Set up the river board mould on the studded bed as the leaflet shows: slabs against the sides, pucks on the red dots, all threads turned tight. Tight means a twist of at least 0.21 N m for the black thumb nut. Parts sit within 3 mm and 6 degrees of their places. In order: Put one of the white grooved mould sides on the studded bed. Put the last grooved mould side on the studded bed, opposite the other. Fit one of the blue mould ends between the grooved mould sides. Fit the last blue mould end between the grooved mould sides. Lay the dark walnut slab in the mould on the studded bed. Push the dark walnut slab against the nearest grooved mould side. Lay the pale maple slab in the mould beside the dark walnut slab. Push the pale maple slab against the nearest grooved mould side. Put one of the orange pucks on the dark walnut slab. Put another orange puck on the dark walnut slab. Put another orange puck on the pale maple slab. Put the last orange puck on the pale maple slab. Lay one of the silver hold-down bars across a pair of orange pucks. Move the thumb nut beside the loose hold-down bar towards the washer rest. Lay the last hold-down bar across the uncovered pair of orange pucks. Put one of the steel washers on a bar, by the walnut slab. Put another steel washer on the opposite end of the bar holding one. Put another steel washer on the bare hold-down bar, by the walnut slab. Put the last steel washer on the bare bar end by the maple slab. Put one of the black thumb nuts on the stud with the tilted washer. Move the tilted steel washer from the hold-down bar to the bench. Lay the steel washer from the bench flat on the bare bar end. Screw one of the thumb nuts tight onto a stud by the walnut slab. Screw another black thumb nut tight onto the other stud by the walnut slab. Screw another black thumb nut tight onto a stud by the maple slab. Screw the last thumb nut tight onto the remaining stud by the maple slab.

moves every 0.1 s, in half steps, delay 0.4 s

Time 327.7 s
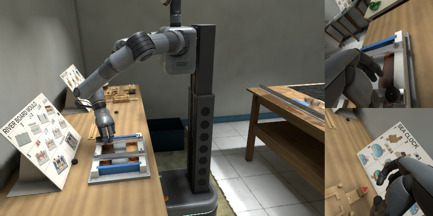C521 R399596682500600500426500433011t517527608i526565609m506544575r487540566e500530721 L432629481500600500437500578041t511484623i526427624m506427624r487460567e478526475

L468500502t506502501
R501502502 L469502515t505505501
L479502526t503507501
R499500503 L489500531t501509501
L502500532t497509501
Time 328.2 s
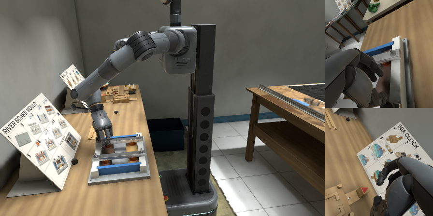C521 R399596682500600500426500432011t517527608i526565609m506544575r487540566e500530721 L428629476500600500437500578030t516474622i526427624m506427624r487460567e476527476

L512500528t495509501
R502500499 L523500521t494507501
L529500512t493503500
L530500502t493498500
R502498499 L528502491t494494499
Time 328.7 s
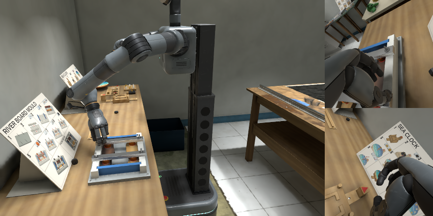C521 R399596682500600500426500432011t517527608i526565609m506544575r487540566e500530721 L424629482499600499437500577036t524480624i526427624m506427624r487460567e473528478

R499498498 L522502478t496492499
L515500471t499490499
L505500468t502489500
R502500499 L490500471t505490500
L478500478t507493500
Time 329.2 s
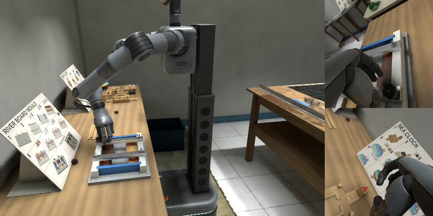C521 R399596683500600500426500433011t517527608i526565609m506544575r487540566e500530721 L430629483499600500437500578044t513488624i526427624m506427624r487460567e477526476

L470502491t507497500
L472502504t503501500
R499500503 L475500517t502504500
R502500503 L482500524t500506501
L490500528t499509501
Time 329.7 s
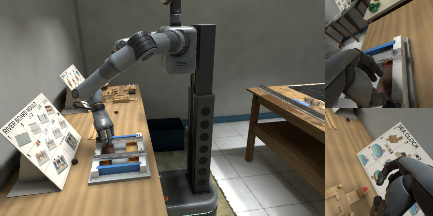C521 R399596682500600500426500432011t517527608i526565609m506544575r487540566e500530721 L429629476500600500437500578031t516475623i526427624m506427624r487460567e477527476

L501500531t496511502
L513500530t494512501
L524500525t492511501
R501498502 L533500514t491506500
L533500500t493500499
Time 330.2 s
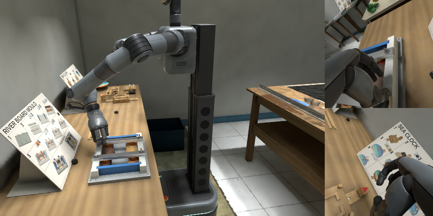C521 R399596682500600500426500432011t517527608i526565609m506544575r487540566e500530721 L424629480499600499436500577029t523473623i526427624m506427624r487460567e473528478

L528502488t496496499
R501500497 L518502481t498495500
L511500473t501494500
L500500471t503493500
L490500471t505492500
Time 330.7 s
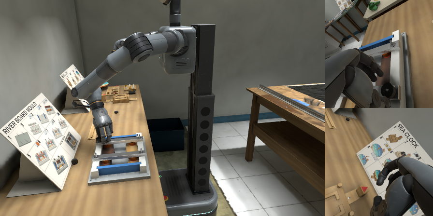C521 R399596683500600500426500433011t517527608i526565609m506544575r487540566e500530721 L430629484499600499437500578043t514487624i526427624m506427624r487460567e476527476

L477500477t507493500
L468500488t508497500
L466502503t507501501
L471500517
L480498525t502505501e477502515
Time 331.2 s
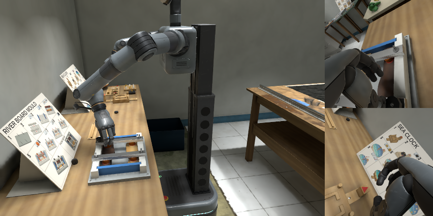C521 R399596683500600500426500432011t517527608i526565609m506544575r487540566e500530721 L431629477500600499437500578034t511478623i526427624m506427624r487460567e478527475

R502500503 L491498530t499507501
L503500529t497509501
L510500527t495509501
R500500500 L512500518t493508500
L511500509
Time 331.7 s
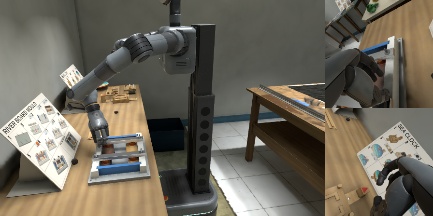C521 R399596682500600500426500432011t517527608i526565609m506544575r487540566e500531721 L424629479500600499437500577029t522473623i526427624m506427624r487460567e473528478

Lt492500499
R502498499 Lt493497499
Lt494495500
Lt497494500
Lt498493500
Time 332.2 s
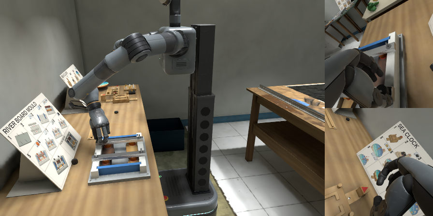C521 R399596683500600500426500433011t517527608i526565609m506544575r487540566e500531721 L425629483499600499437500578042t519486624i526427624m506427624r487460567e473528478

Lt499492499
Lt500491499
Lt501491499
L506500498t501490499
L514500500t502490499
